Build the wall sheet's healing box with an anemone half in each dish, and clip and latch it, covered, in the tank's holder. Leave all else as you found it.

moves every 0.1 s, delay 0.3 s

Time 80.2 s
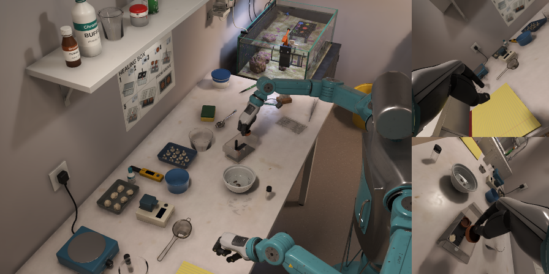C539 R539794616487599512431500427000t515541624i517554625m506545563e630754636 L511772445472595515584532455009t515470624i515436625m507456574e602737382

R500527500
R500525500e500505498
R500521500
R500515500
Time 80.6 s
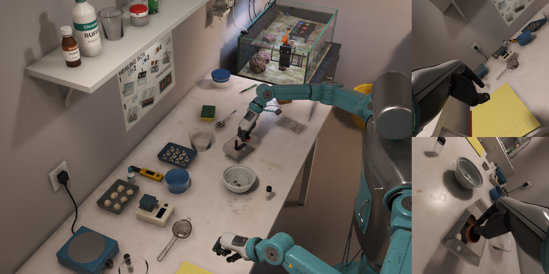C539 R539803617487599512431500427000t515541624i517554625m506545563e630756635 L511772445472595515584532455009t515470624i515436625m507456574e602737382

R500511500
R500507500
R500504500
R500502500
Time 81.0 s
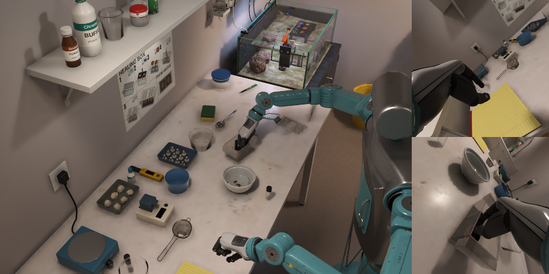C539 R539812616487599512431500427000t515541624i517554625m506545563e630759634 L511772445472595515584532455009t515470624i515436625m507456574e602737382

hold
Rt503510497i501489496
hold
Rt502508498i501492497
